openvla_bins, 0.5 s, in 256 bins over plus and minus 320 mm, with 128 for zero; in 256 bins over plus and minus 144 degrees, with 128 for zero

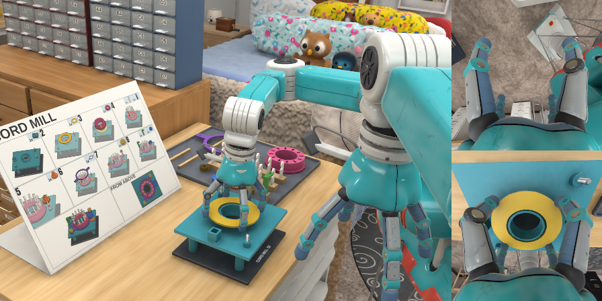R 17 125 1008, -8 90 43, 96 -5 28, 106, tips 0 -60 124, 60 0 123, 0 59 123, -60 0 123. L 159 114 546, -5 90 44, -9 -45 89, 126, tips 0 73 123, 73 0 123, 0 -73 123, -73 0 123. Base. Camera 1380, 5 -90 -44

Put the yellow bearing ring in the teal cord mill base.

128 132 130 128 128 128 184 128 128 128 128 128 128 128 128 128 128 128 128 128 128 128 128 128 128 255 128 128 128 128 128 128 128 128 128 128 128 128 128 128 128
